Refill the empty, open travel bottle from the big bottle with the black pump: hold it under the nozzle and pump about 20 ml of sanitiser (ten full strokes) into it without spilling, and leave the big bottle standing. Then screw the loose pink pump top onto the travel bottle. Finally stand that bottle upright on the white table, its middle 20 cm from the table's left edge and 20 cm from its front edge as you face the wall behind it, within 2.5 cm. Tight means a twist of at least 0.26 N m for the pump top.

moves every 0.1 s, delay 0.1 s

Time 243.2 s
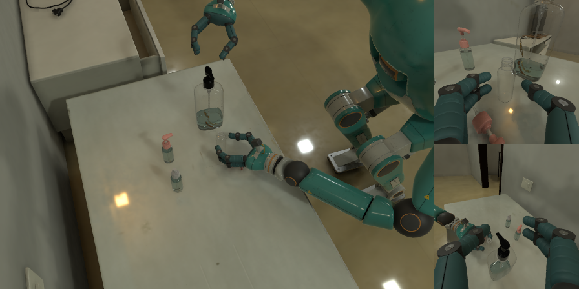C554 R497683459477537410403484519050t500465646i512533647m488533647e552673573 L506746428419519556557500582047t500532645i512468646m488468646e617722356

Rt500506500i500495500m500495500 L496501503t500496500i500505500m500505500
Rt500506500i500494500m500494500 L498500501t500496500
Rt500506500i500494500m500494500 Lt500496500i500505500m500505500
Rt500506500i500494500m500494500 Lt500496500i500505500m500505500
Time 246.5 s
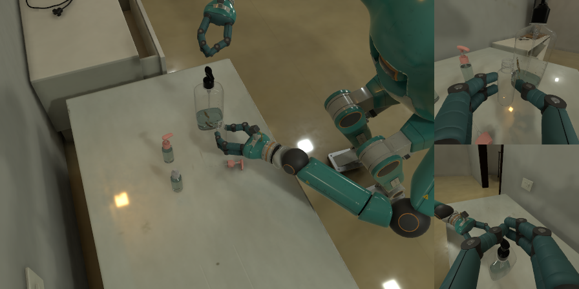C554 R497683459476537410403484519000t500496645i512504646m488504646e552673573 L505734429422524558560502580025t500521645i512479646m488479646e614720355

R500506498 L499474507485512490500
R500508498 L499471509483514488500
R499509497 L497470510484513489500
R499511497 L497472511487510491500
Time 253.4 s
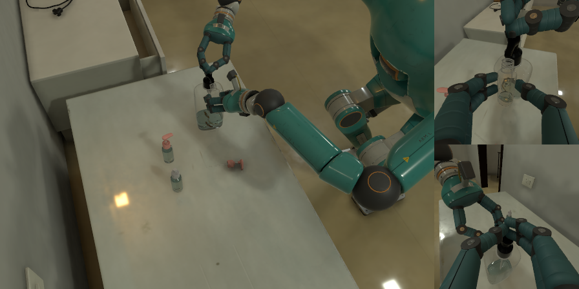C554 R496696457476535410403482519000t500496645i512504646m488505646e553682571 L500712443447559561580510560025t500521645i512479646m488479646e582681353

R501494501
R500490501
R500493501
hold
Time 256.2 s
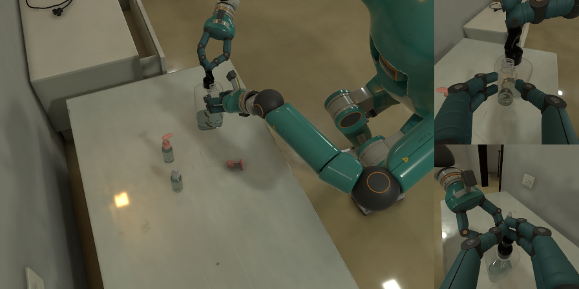C554 R496693457476537410403483519000t500496645i512504646m488505646e552679571 L500712443447559561580509560025t500521645i512479646m488479646e582681353

R500506500
R500515499
R500519500
R500522500
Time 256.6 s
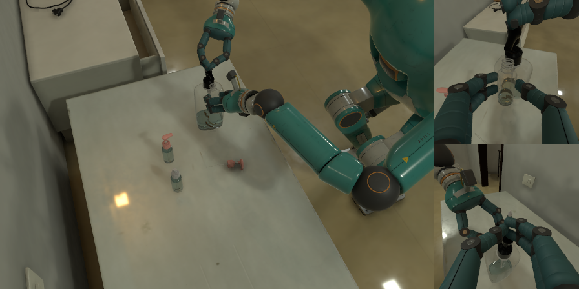C554 R496694457476536410403483519000t500496645i512504646m488504646e552680571 L500712443447559561580509560025t500521645i512479646m488479646e582681353

R500519501
R501516501
R501515501
hold
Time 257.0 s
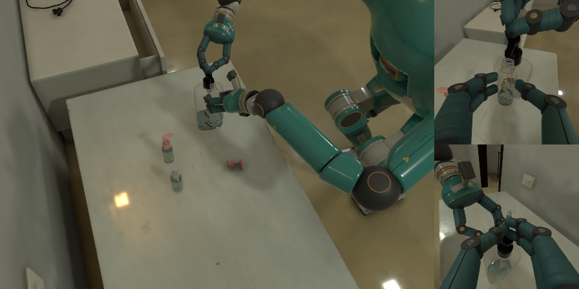C554 R496697457476535410403482519000t500496645i512504646m488505646e553683571 L500712443447559561580510560025t500521645i512479646m488479646e582681353

hold
hold
hold
hold
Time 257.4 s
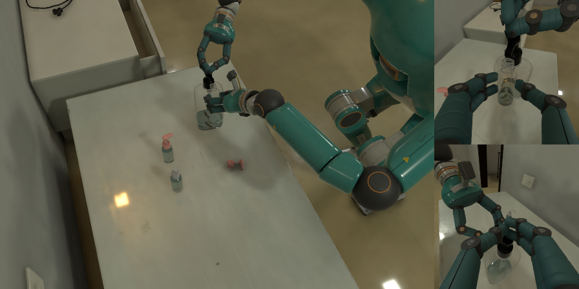C554 R496697457476535410404482519000t500496645i512504646m488505646e553683571 L500712443447559561580510560025t500521645i512479646m488479646e582681353

hold
hold
hold
hold
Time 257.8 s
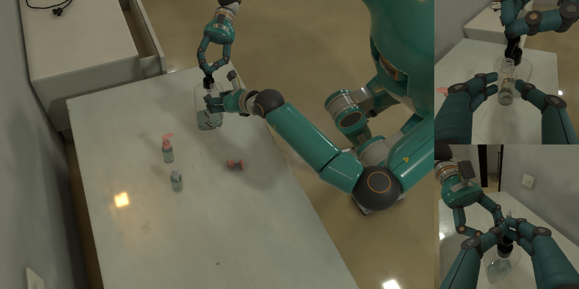C554 R496697457476535410403482519000t500496645i512504646m488505646e553683571 L500712443447559561580510560025t500521645i512479646m488479646e582681353

hold
R501507501
R501500501
R501493501
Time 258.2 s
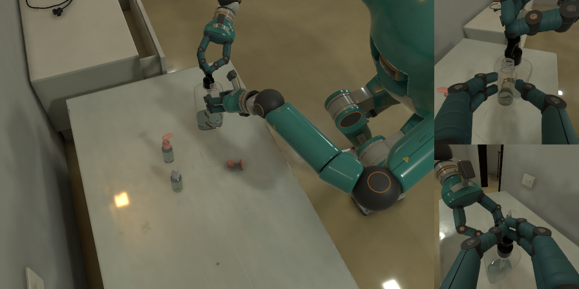C554 R496696457476536410403482519000t500496645i512504646m488506646e553682571 L500712443447559561580509560025t500521645i512479646m488479646e582681353

R501490501
R501493501
hold
R500506500
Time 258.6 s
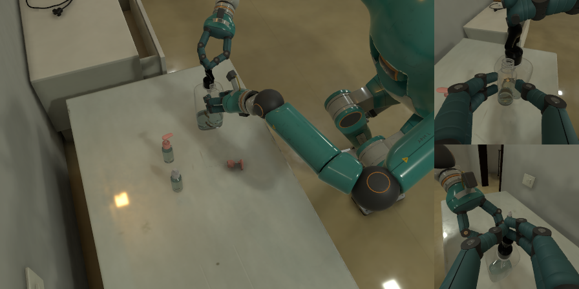C554 R496693457477537410403484519000t500496645i512504646m488505646e552679571 L500712443447559561580509560025t500521645i512479646m488479646e582681353

R499515500
R499519500
R500522500
R500520500
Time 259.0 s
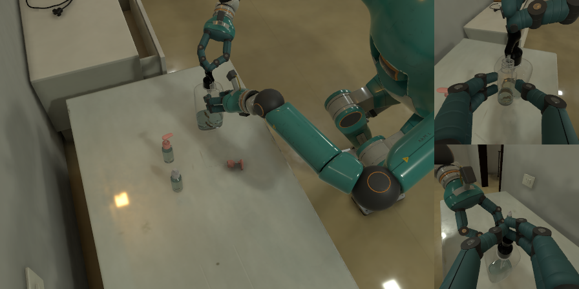C554 R496695457476536410403483519000t500496645i512504646m488504646e552682571 L500712443447559561580510560025t500521645i512479646m488479646e582681353

R501515501
R501508501
R501501501e498490502
R501494501
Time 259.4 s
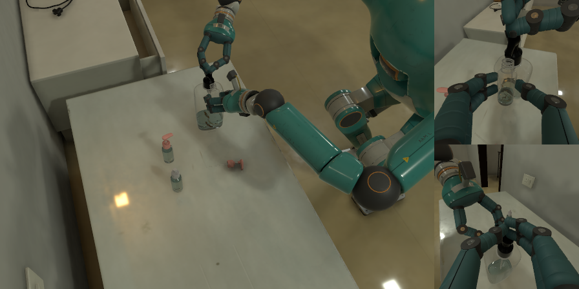C554 R496696457476536410403483519000t500496645i512504646m488505646e552681571 L500712443447559561580509560025t500521645i512479646m488479646e582681353

R500490501
R500493501
hold
R500506500
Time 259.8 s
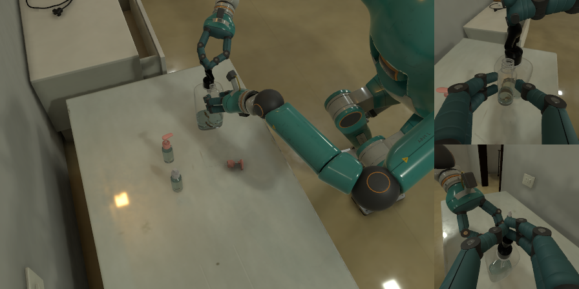C554 R496693457476537410403484519000t500496645i512504646m488505646e552678571 L500712443447559561580509560025t500521645i512479646m488479646e582681353

R500515500
R500519500
R500522500
R500520500
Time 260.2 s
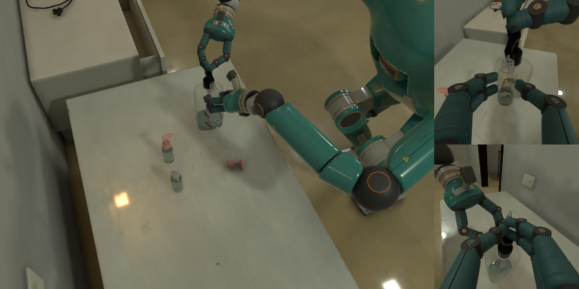C554 R496695457476536410403483519000t500496645i512504646m488505646e552681571 L500712443447559561580510560025t500521645i512479646m488479646e582681353

hold
R501508501
R501501501
R501494501
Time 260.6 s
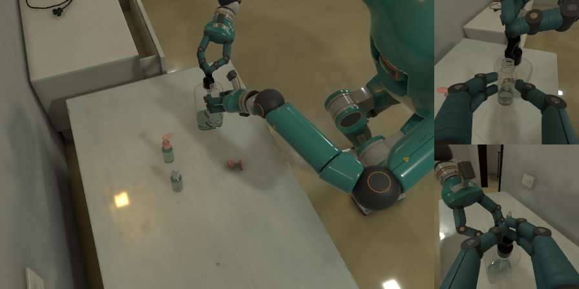C554 R496696457476535410403482519000t500496645i512504646m488505646e553682571 L500712443447559561580510560025t500521645i512479646m488479646e582681353

R501490501
R500493500
hold
R500506500
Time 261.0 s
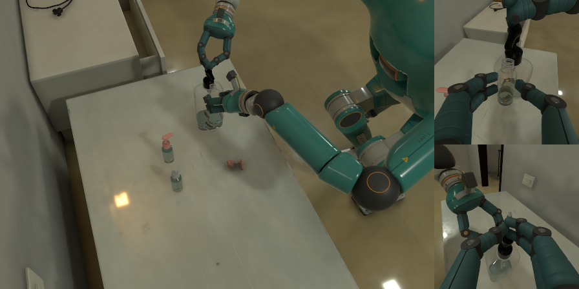C554 R496693457477537410403484519000t500496645i512504646m488505646e552679571 L500712443447559561580509560025t500521645i512479646m488479646e582681353

R500514500
R500519500
R500522501
R500520501
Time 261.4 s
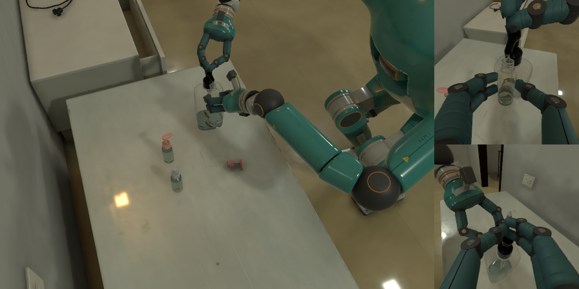C554 R496695457476536410403483519000t500496645i512504646m488505646e552681571 L500712443447559561580510560025t500521645i512479646m488479646e582681353

R500515501
R501508501
R501501501
R501494501
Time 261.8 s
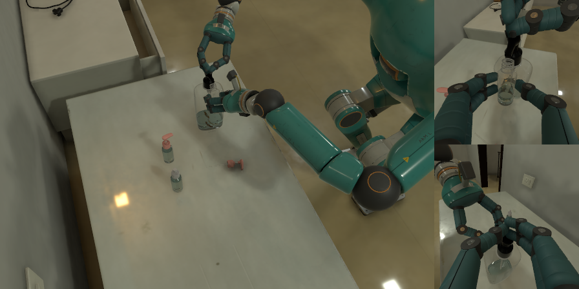C554 R496696457476535410403482519000t500496645i512504646m488505646e553682571 L500712443447559561580510560025t500521645i512479646m488479646e582681353

R500490501
R500493501
hold
R500505500
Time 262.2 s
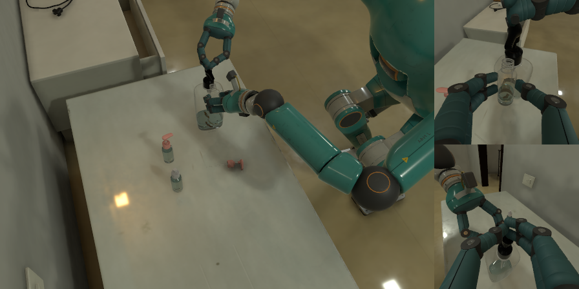C554 R496693457477537410403484519000t500496645i512504646m488505646e552679571 L500712443447559561580509560025t500521645i512479646m488479646e582681353

R500514500
R500519500e502507500
R500522500 Le499497500
R500520500
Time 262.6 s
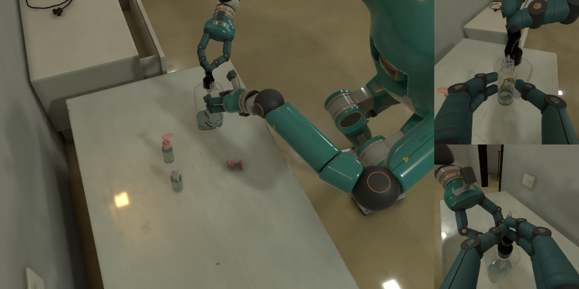C554 R496695457476536410403483519000t500496645i512504646m488505646e552681571 L500712443447559561580510560025t500521645i512479646m488479646e582681353

R501515501
R501508501
R501501501
R501494501
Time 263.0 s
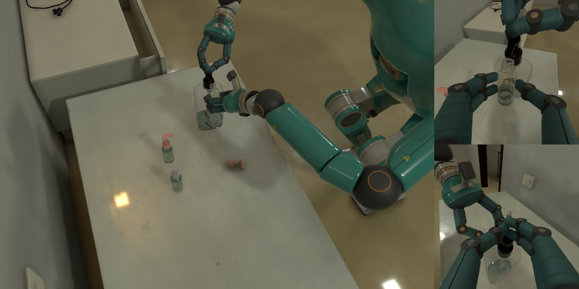C554 R496696457476536410403482519000t500496645i512504646m488505646e552681571 L500712443447559561580509560025t500521645i512479646m488479646e582680353

R501490501
R500493501
hold
R500506500
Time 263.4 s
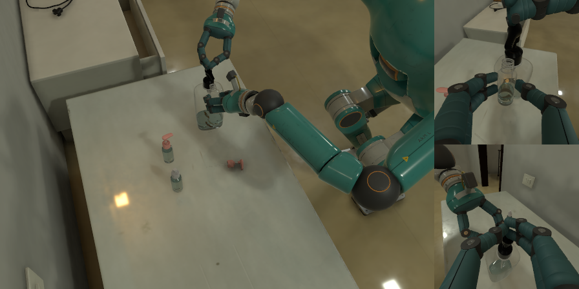C554 R496693457476537410403484519000t500496645i512504646m488505646e552678571 L500712443447559561580509560025t500521645i512479646m488479646e582680353

R500514500
R500519500
R500522500
R500520500
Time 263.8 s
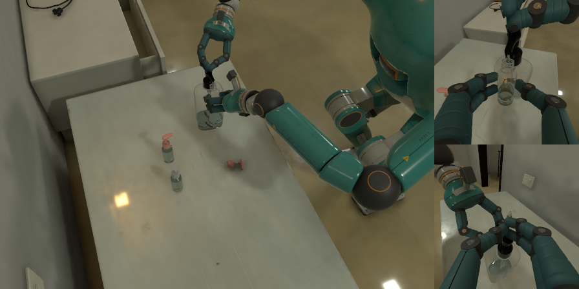C554 R496695457476536410403483519000t500496645i512504646m488505646e552681571 L500712443447559561580510560025t500521645i512479646m488479646e582680353

hold
R501508501
R501500501
R501493501
